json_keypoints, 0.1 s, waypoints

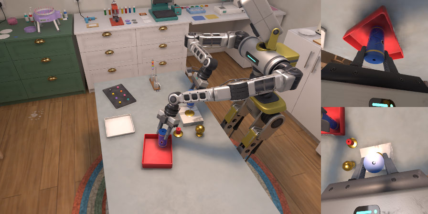R 433 -30 974, 43 -2 -90, -5 -100 0, 44. L 657 152 892, 39 20 -90, -47 88 0, 44. Base. Camera 906 973 1787, -21 -74 -64, -96 28 0
{"right": {"points": [380.7, -26.9, 1081.8, 434.3, 2.4, 973.7, 431.2, -61.7, 973.8]}, "left": {"points": [611.0, 127.1, 1000.0, 642.0, 179.9, 891.9, 672.4, 123.3, 892.1]}, "base": [0.0, 0.0, 0.000]}

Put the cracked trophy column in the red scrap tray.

{"right": {"points": [380.5, -27.5, 1050.2, 433.8, -2.7, 942.1, 431.6, -56.9, 942.2]}, "left": {"points": [611.2, 126.4, 993.4, 644.1, 175.1, 885.3, 669.8, 127.2, 885.2]}}
